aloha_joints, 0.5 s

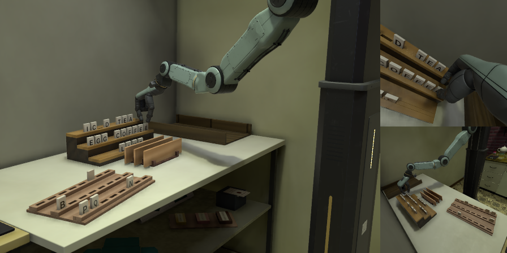R joints 17 44 55 12 -61 -19, 836 -177 125, 5 0 -100, 100 -2 5, 9, tips 19 36 149, 21 75 150, 8 53 82, -14 50 75. Torso joints 647. Base. Camera -456 1198 477, 59 -78 -20, -80 -60 1
[0.301, 0.766, 0.956, 0.203, -1.058, -0.323, 0.07, 0.019, 0.036, 0.149, 0.021, 0.075, 0.150, 0.008, 0.053, 0.082, -0.014, 0.050, 0.075, 0.647, 0.000, 0.000, 0.000]

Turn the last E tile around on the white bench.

[0.174, 0.576, 1.333, 0.129, -1.233, -0.189, 0.06, 0.020, 0.037, 0.149, 0.021, 0.075, 0.150, 0.008, 0.051, 0.088, -0.013, 0.049, 0.079, 0.647, 0.000, 0.000, 0.000]
